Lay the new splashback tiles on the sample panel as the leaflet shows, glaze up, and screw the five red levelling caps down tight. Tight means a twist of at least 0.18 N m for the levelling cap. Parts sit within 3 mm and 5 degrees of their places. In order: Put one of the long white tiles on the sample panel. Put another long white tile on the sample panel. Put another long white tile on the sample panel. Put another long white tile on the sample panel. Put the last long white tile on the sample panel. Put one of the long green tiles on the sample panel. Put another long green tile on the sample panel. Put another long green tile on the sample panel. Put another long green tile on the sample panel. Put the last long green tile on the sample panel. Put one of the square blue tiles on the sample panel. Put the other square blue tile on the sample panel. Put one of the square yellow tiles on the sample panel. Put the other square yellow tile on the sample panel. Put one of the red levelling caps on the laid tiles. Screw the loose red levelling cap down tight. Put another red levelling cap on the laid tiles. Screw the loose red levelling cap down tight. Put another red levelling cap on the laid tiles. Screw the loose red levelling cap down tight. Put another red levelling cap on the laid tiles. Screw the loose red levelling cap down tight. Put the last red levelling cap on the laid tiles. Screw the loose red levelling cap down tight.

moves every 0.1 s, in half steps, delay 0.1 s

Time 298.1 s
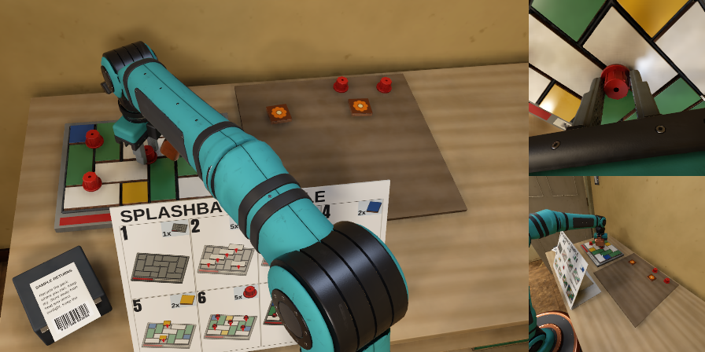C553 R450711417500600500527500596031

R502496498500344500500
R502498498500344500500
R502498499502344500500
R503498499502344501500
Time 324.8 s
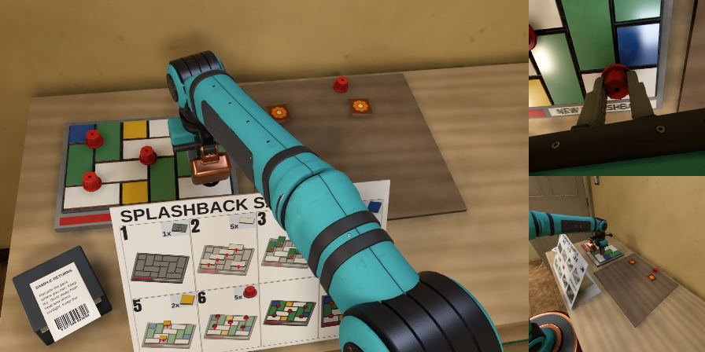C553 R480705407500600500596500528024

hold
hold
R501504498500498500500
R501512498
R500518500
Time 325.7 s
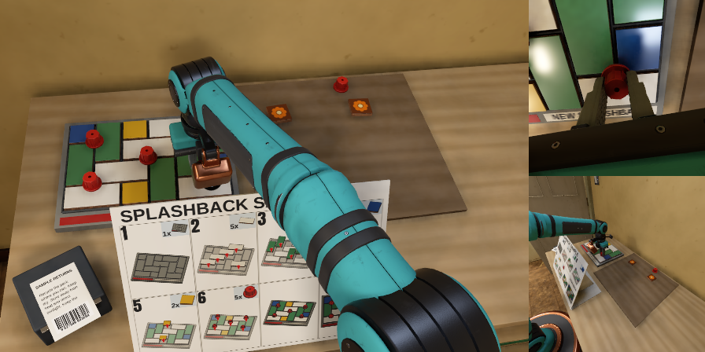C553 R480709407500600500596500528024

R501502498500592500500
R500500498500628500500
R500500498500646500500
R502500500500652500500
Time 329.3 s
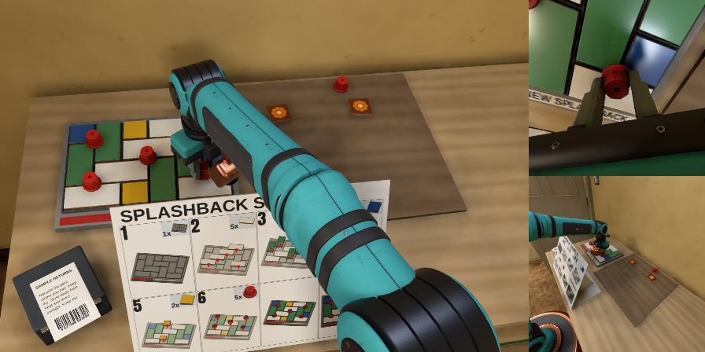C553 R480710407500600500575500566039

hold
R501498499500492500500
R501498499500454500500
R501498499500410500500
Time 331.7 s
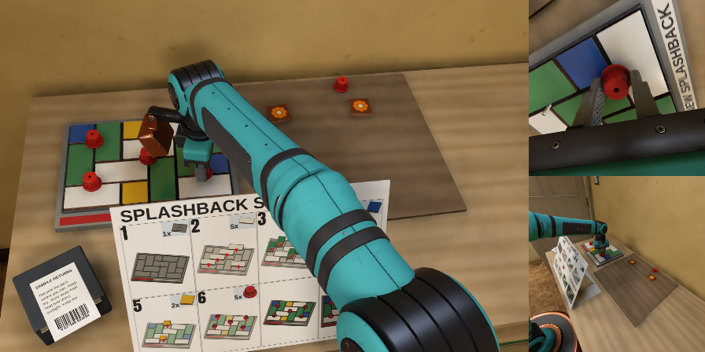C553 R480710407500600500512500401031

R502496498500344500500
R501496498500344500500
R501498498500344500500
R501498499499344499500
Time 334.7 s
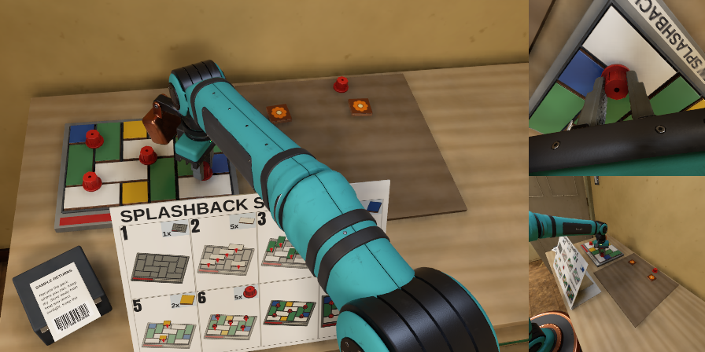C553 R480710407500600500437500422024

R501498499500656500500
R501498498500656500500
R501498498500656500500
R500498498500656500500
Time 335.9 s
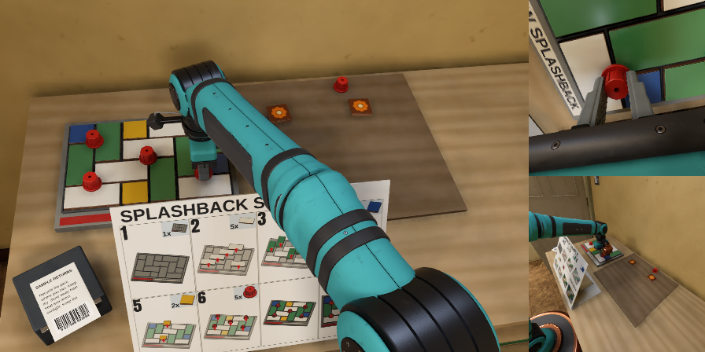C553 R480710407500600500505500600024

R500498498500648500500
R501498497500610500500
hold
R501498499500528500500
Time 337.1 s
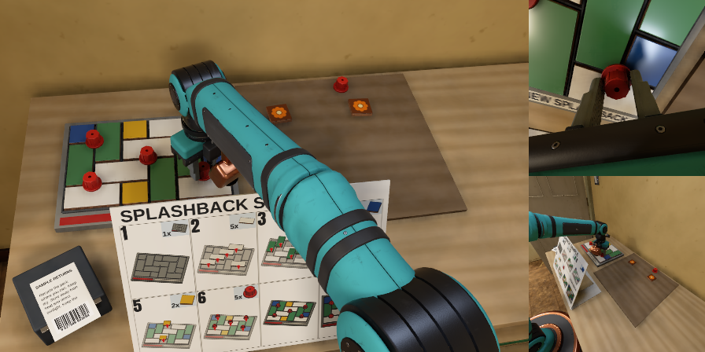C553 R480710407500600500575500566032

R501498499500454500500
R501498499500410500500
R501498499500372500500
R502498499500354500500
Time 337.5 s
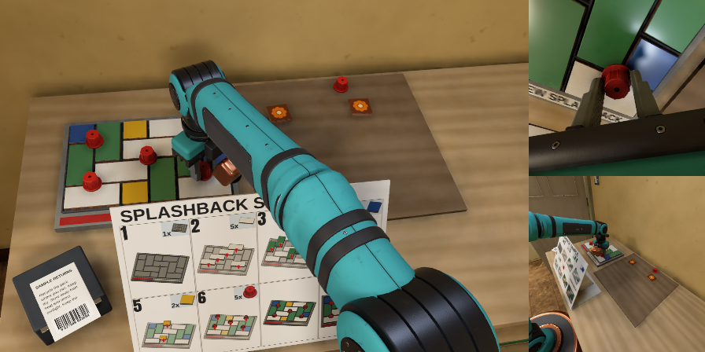C553 R480710407500600500555500584032

R500498500500346500500
R499498498500344500500
R500498498500344500500
R500496498500344502500
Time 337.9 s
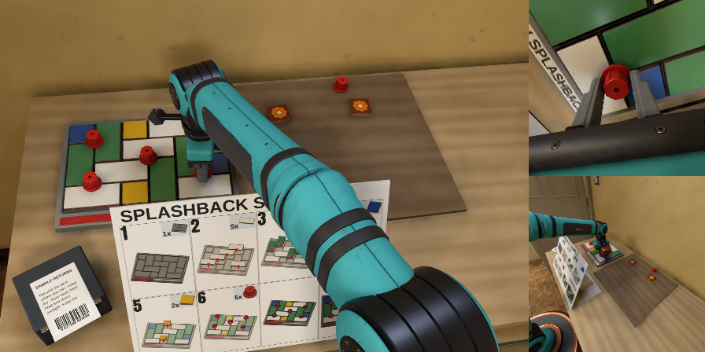C553 R480711407500600499477501597032

R501496498501344503500
R501496498502344501500
R501498499501344501500
R502498499500344500500
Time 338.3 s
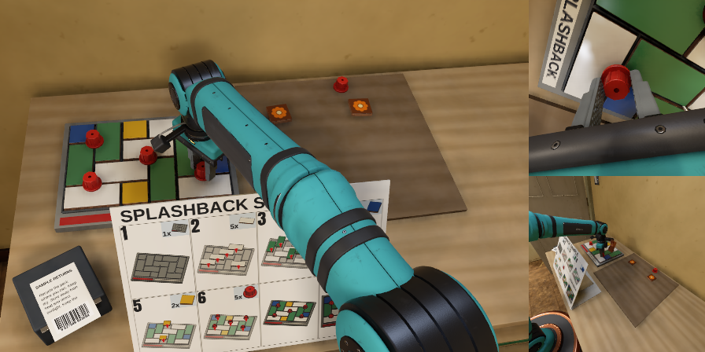C553 R480710407500600500413500548032

R502498499500344500500
R502498500500344500500
R502496498500344502500
R502498498500344502500
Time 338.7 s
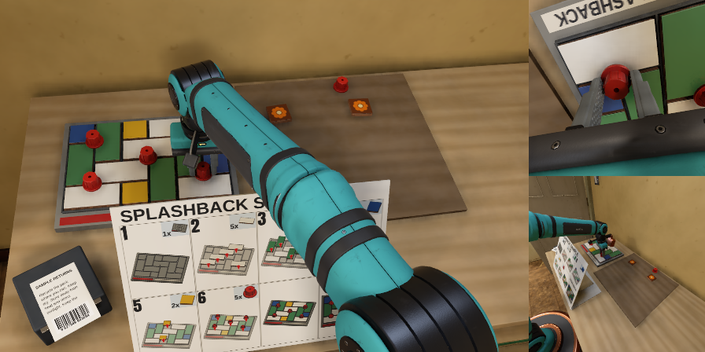C553 R480710407501600500405500468032

R501498498499342502500
R501498498500342500500
R502498499500344500500
R502496499500344500500
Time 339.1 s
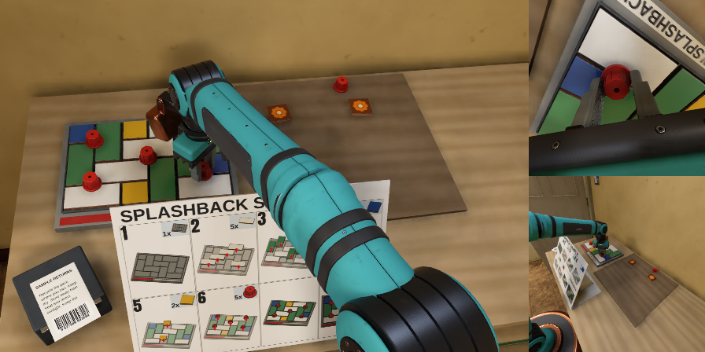C553 R480711407500600500461500408032

R502496499500344500500
R502498498500344502500
R500498498500344502500
R501498498500344500500
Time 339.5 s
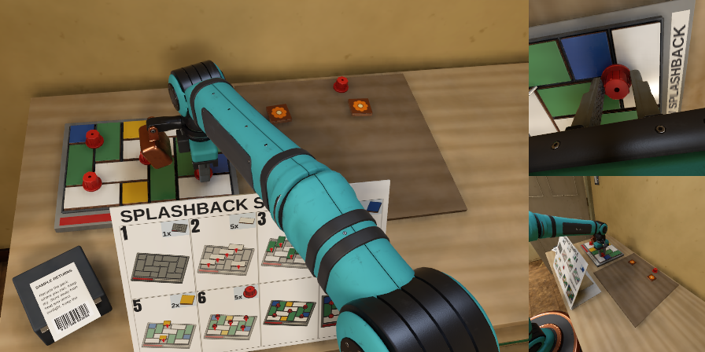C553 R480710407500600500542500409032

R501498498500344500500
R501498499500344500500
R502498499500344500500
R502498499500350500500
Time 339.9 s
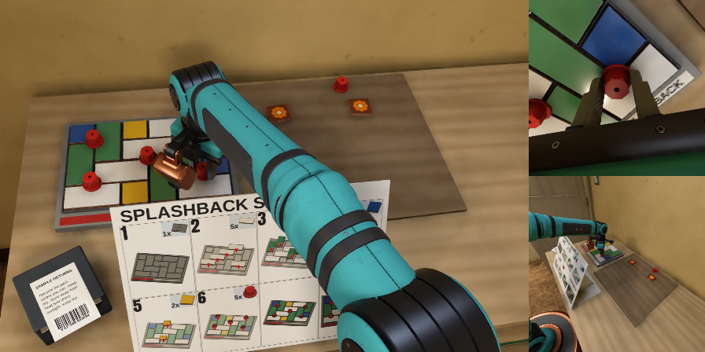C553 R480710407500600500595501470032

R502496500500390498500
R502496498500434498500
R500496498
R500498498500490500483
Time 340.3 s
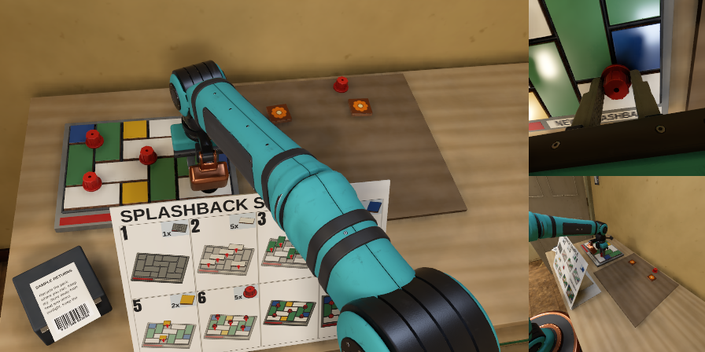C553 R480710407500600500596500526032

hold
hold
hold
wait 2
R501498498500548500500
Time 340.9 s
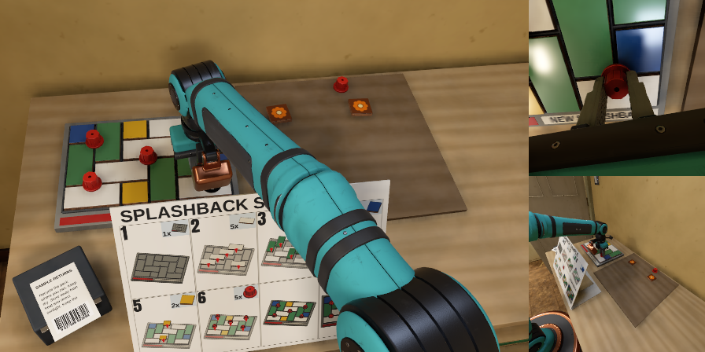C553 R480710407500600500596500529024

R501498498500594500500
R501498498500632500500
R500498500500648500500
R502498500500654500500
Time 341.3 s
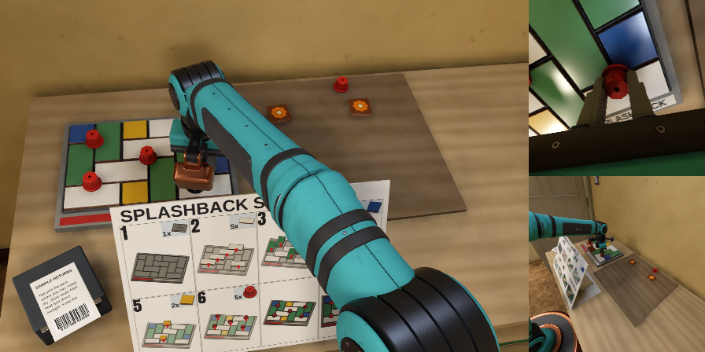C553 R480710407500600500596500473024

R502498499500656500500
R502498499500656500500
R502498499500656500500
R501498498500656500500
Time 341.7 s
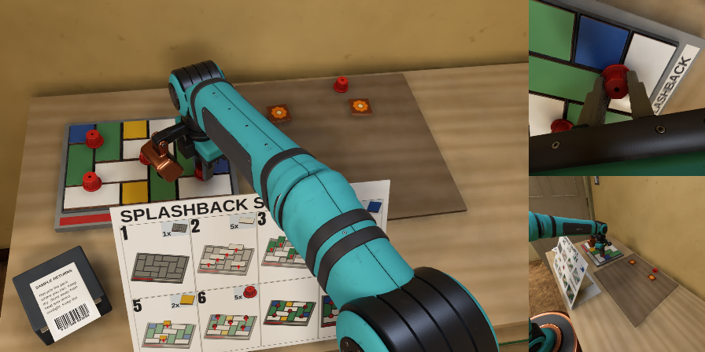C553 R480710407500600500545500411024

R501498498500656500500
R502498499500656500500
R502498498500656500500
R502498498500656500500
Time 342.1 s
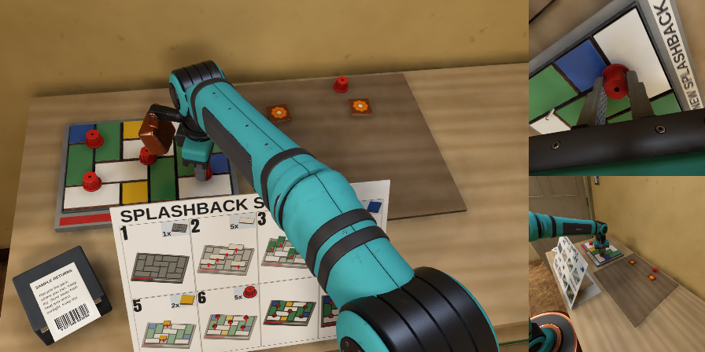C553 R480711407500600500464500407024

R501498497500656500500
R502498499500656500500
R501498499500658500500
R501498498500658500500
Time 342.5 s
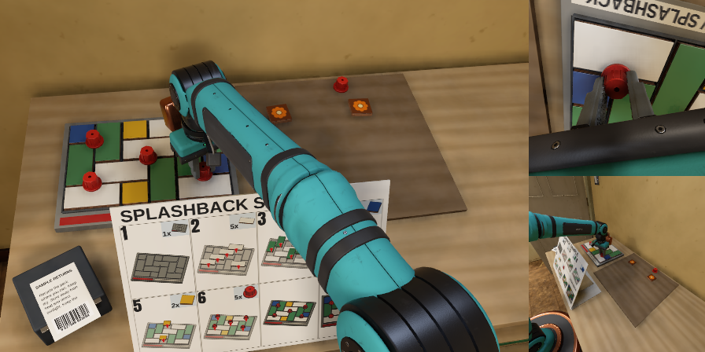C553 R480711407500600500407500464024

R501498498500658500500
R500498498500656500500
R502498498500656500500
R501498498500656500500
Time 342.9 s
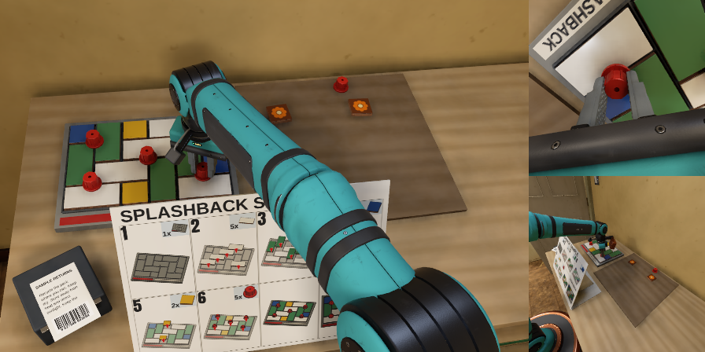C553 R480711407500600500411500545024

R501498497500656500500
R500498497500656500500
R501498498500656500500
R501498498500656500500
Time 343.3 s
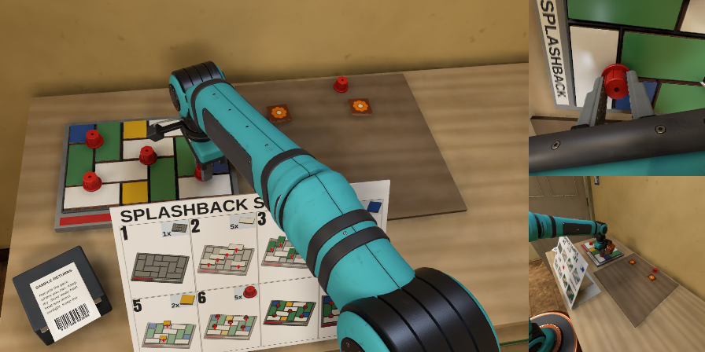C553 R480711407500600500474500596024

R501498498500656500500
R500498498500656500500
R500498498500650500500
R499498498500610500500
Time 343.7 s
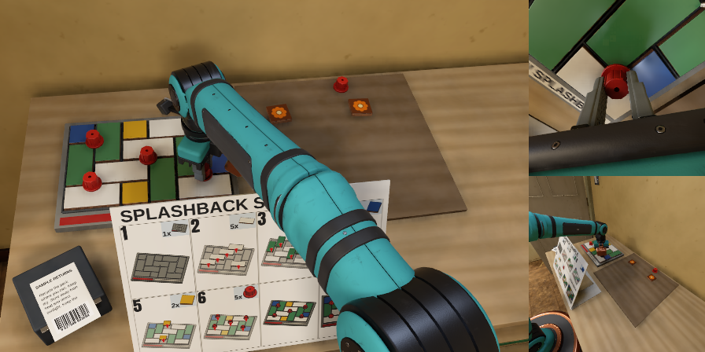C553 R480711407500600500553500585024

R502498499500566500500
hold
R501498499
hold
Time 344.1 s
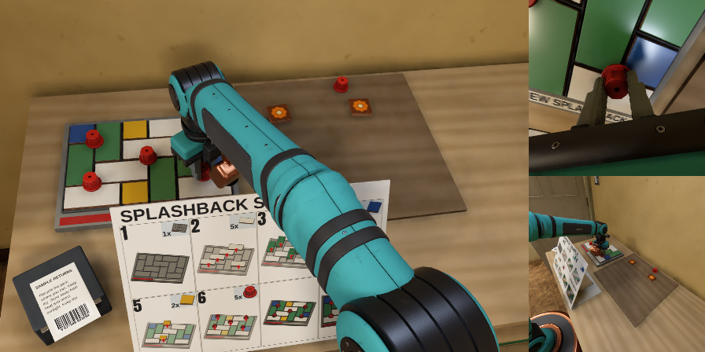C553 R480711407500600500575500566024

hold
R501498499500500500514
R501498498500500500507
hold
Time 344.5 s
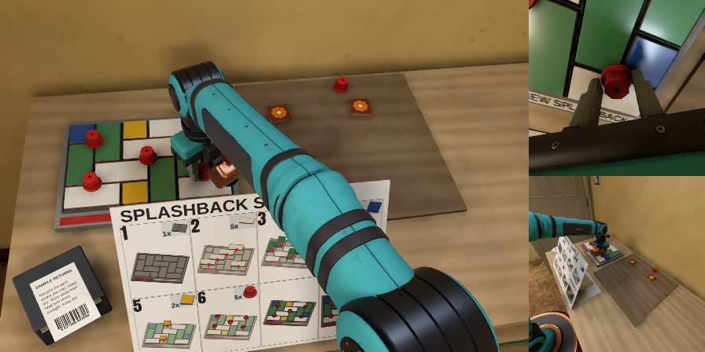C553 R480711407500600500575500566032

hold
R501498498500492500500
R501498498500454500500
R501498499500408500500
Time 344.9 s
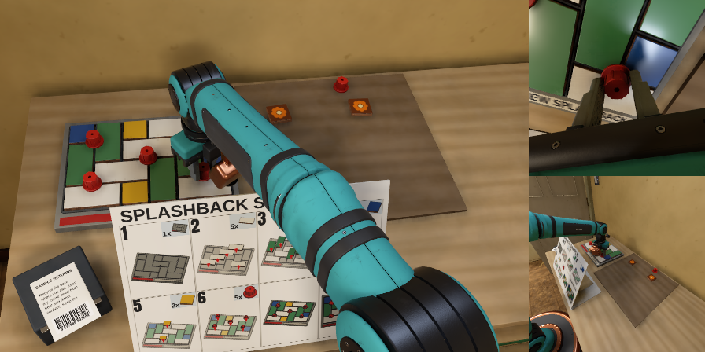C553 R480711407500600500571500570031

R501498499500372500500
R500496500500354500500
R500496500501346502500
R499496498501344502500
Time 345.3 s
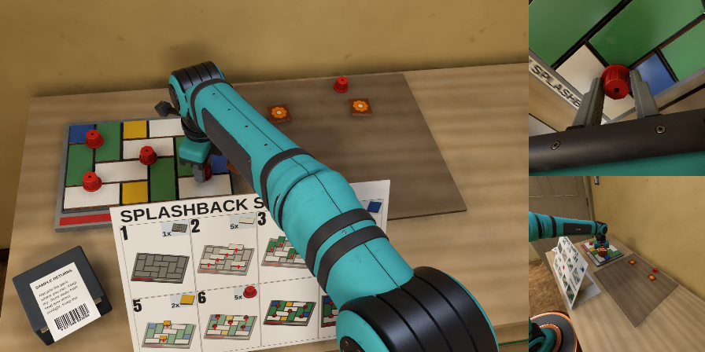C553 R480711407500600500508500600031

R502498498500344502500
R502498498500344500500
R501498498500344500500
R501498498500344500500
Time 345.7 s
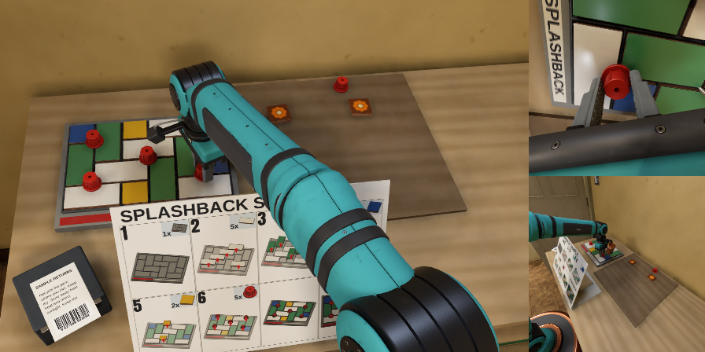C553 R480711407500600499432500573031

R501498499501344501500
R502498499501344502500
R502496499501344502500
R502496498500344500500
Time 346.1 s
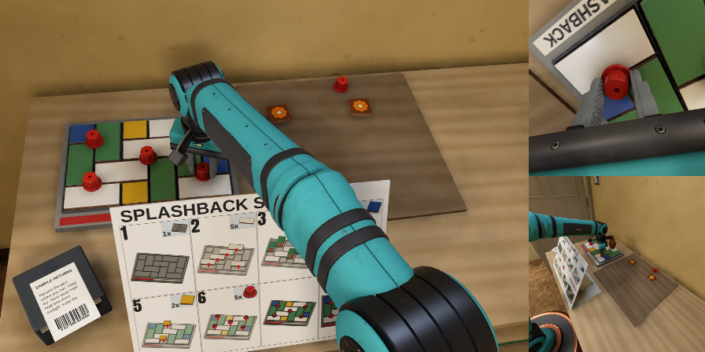C553 R480711407500600500400500498031

R502496498500344500500
R500498498500344500500
R501498498500342500500
R501498498499342502500
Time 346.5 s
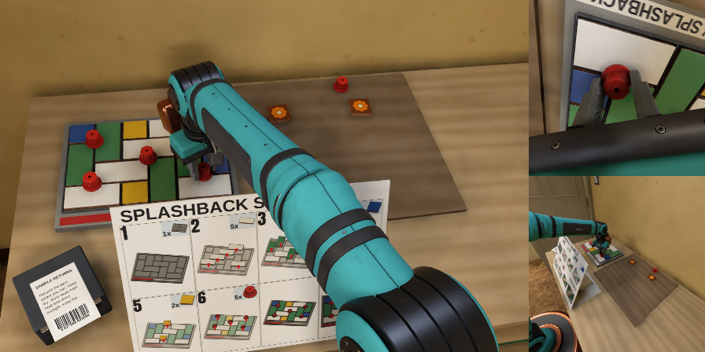C553 R480711407501600500434500425031

R502498499498344501500
R502498499499344503500
R502498499501344502500
R502498498500344500500
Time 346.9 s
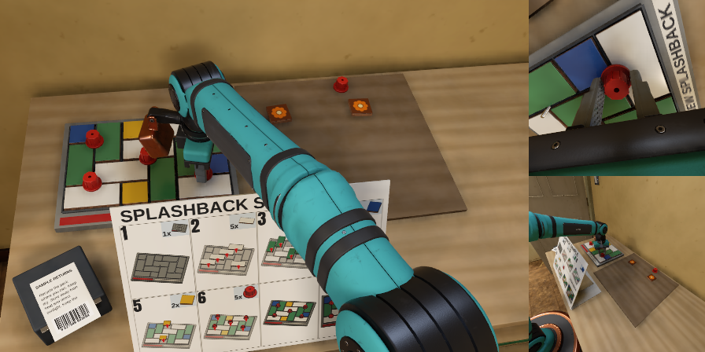C553 R480711407500600500512500401031

R502496498500344500500
R501498498500344500500
R500498500500344500500
R500498500500344500500
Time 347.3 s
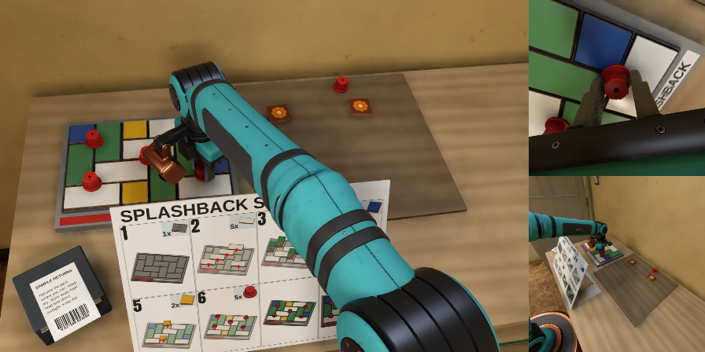C553 R480711407500600500581500442031

R502498499500344500500
R502496499500350500500
R502496498500390500500
R500496498500434500500
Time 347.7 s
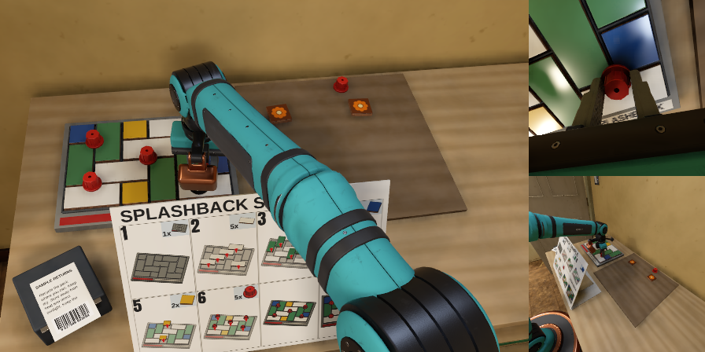C553 R480711407500600500599500516031

R500498498
R500498498500490500484
hold
hold
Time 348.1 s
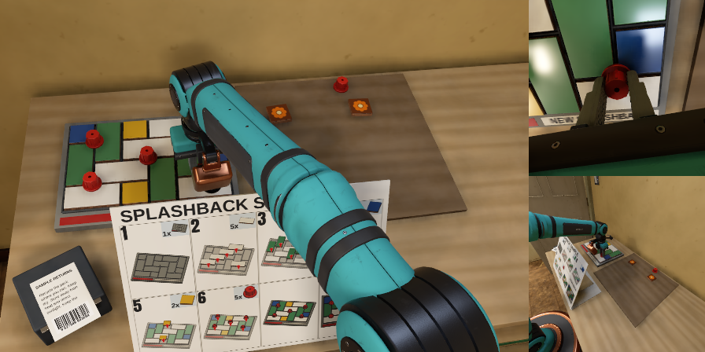C553 R480711407500600500596500529025

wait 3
R501498498500548500500
R501498498500594500500
R501498498500632500500
R502498498500648500500
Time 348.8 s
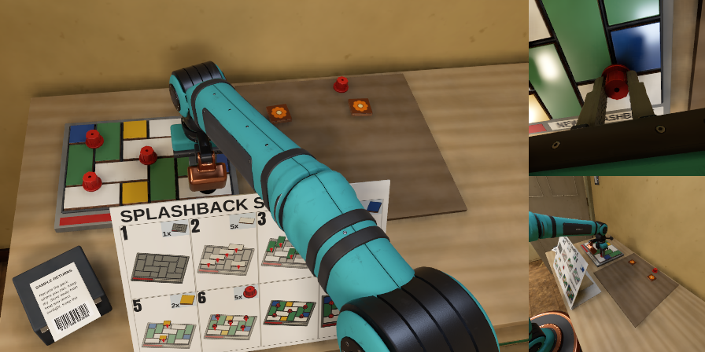C553 R480711407500600500600500502025

R502498498500654500500
R501498498500656500500
R502498499500656500500
R502498499500656500500
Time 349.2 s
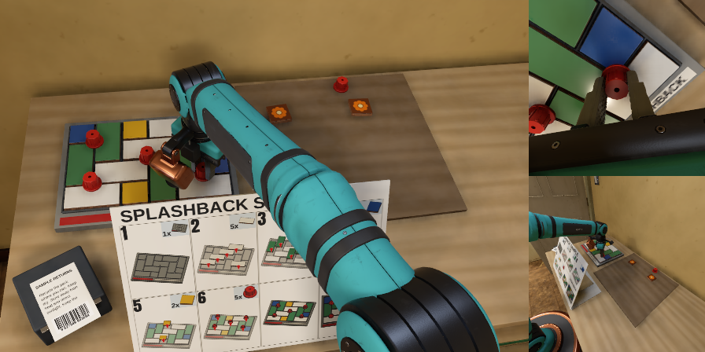C553 R480711407500600500570500429025

R501498498500656500500
R501498498500656500500
R501498498500656500500
R502498498500656500500
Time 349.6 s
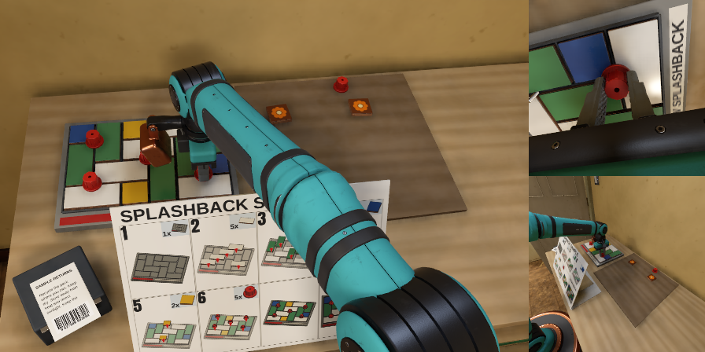C553 R480711407500600500494500400025

R502498498500656500500
R501498497500656500500
R502498499500656500500
R501498499500658500500
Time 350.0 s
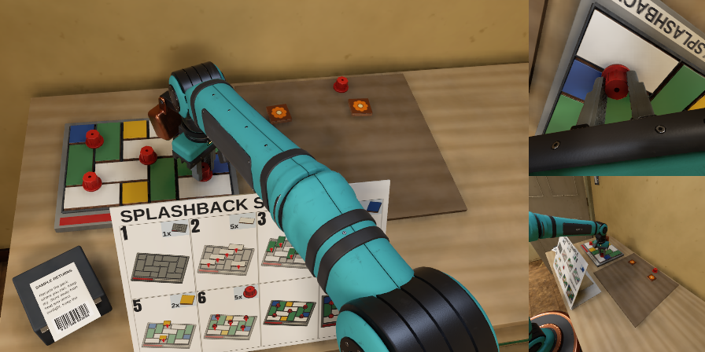C553 R480711407500600500422500437025

R501498498500658500500
R501498498500658500500
R500498498500656500500
R502498498500656500500
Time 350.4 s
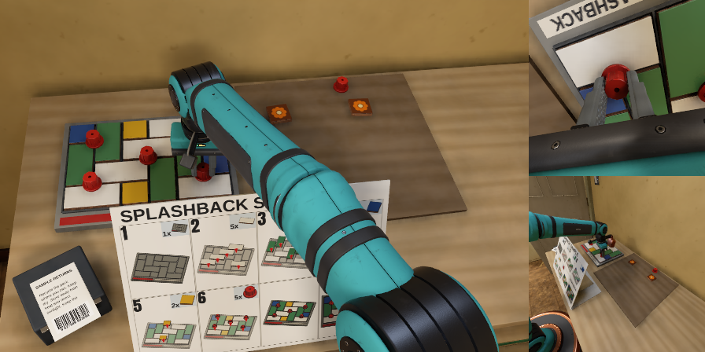C553 R480711407500600500401500516025

R501498498500656500500
R501498497500656500500
R502498499500656500500
R501498498500656500500
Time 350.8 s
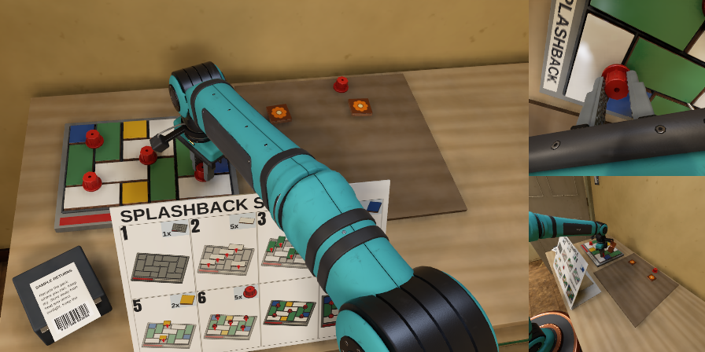C553 R480711407500600500445500584025

R501498498500656500500
R501498498500656500500
R500498498500656500500
R502498498500650500500
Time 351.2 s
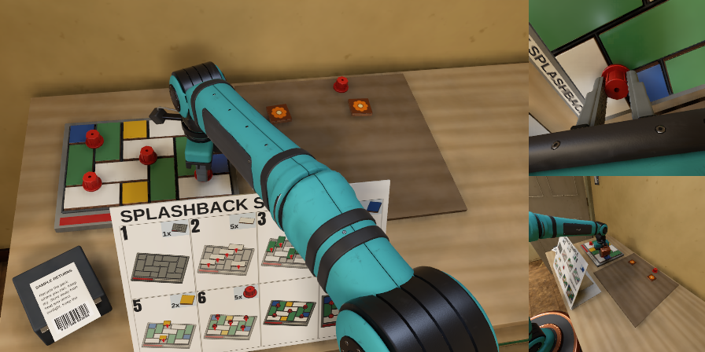C553 R480711407500600500525500597025

R501498497500610500500
R502498499500566500500
hold
hold
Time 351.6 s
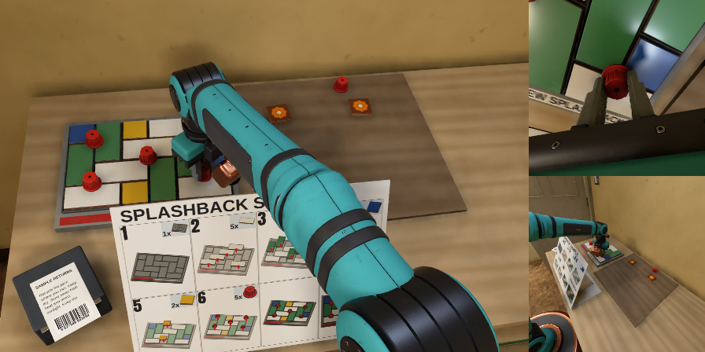C553 R480711407500600500573500568025

hold
hold
R501498499500500500514
R501498498500500500507
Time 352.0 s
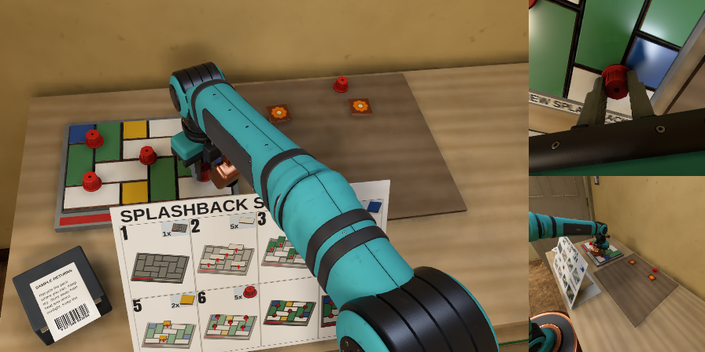C553 R480711407500600500575500566025

hold
hold
R501498498500492500500
R501498498500456500500
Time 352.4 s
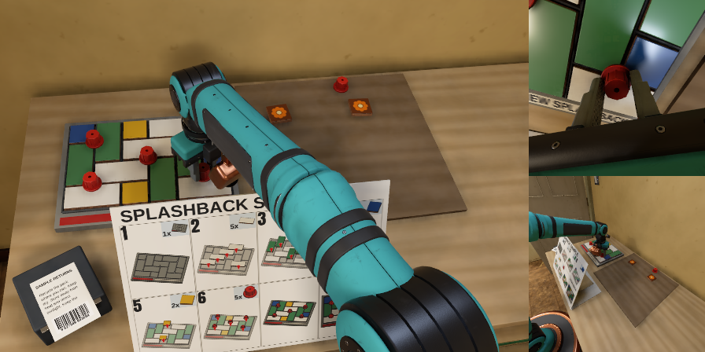C553 R480711407500600500575500566032

R501498499500416500500
R501496499500382500500
R502496499500364500500
R501496497500358500500
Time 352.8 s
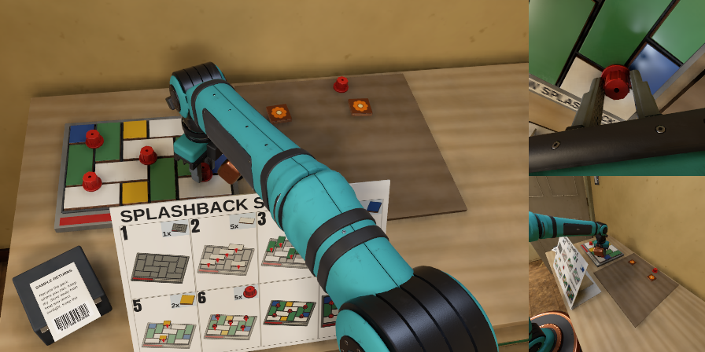C553 R480711407500600499541500591032

R499498498500356500500
R500498498500356502500
R500498498502356502500
R502498499502356500500
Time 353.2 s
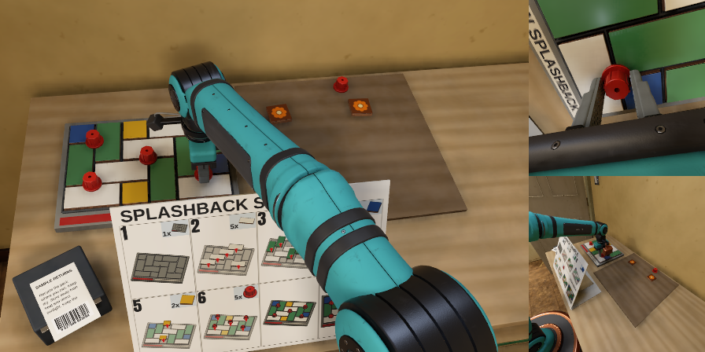C553 R480711407500600499466501594032

R503496499502356501500
R501496498500356500500
R501498499500356500500
R502498499500354500500
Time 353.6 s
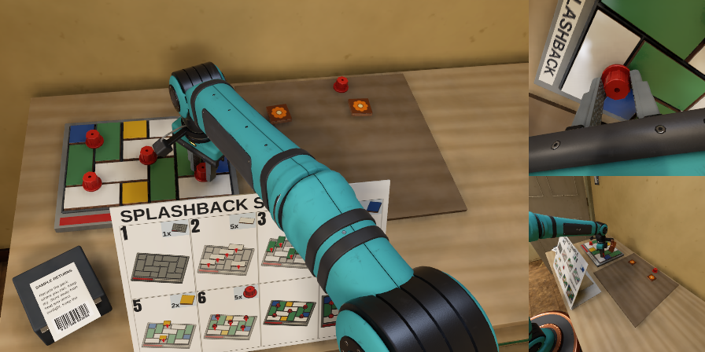C553 R480711407500600500410500544032

R502498499501362502500
R502498498500398502500
R502498498500440502500
hold
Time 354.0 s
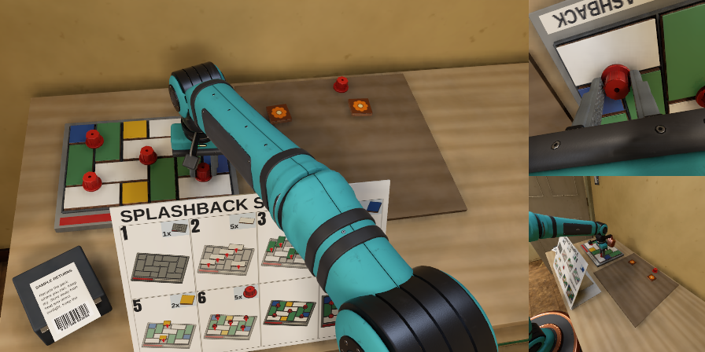C553 R480711407500600500402500478032

R500496498500492500484
hold
hold
hold
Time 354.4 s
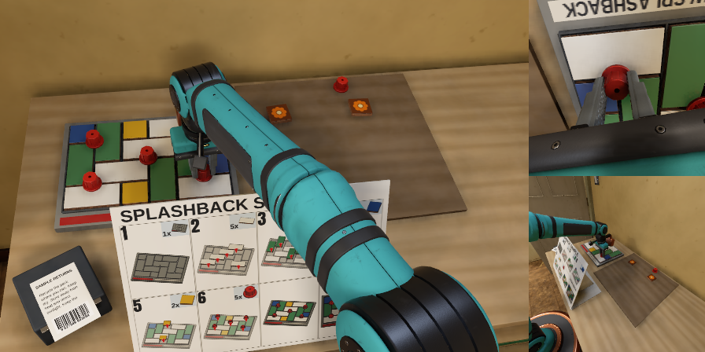C553 R480711407500600500404500472025

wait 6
R501496498500546500500
R501496498500590500500
R500496498500630500500
R500496498500644500500
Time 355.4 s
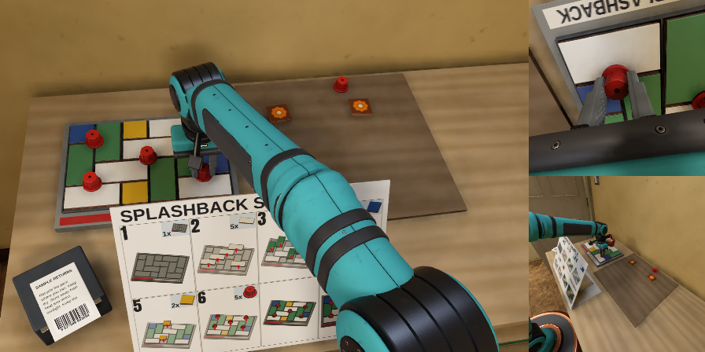C553 R480711407500600500400500497025

R500496498500650500500
R499496498500652500500
R501496497500654500500
R502496499500654500500
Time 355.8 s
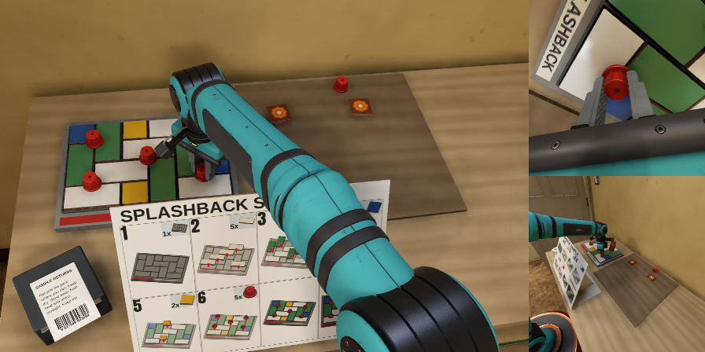C553 R480711407500600500428500570025

R501496498500654500500
R501496498500654500500
R501496498500654500500
R500496498500646500500
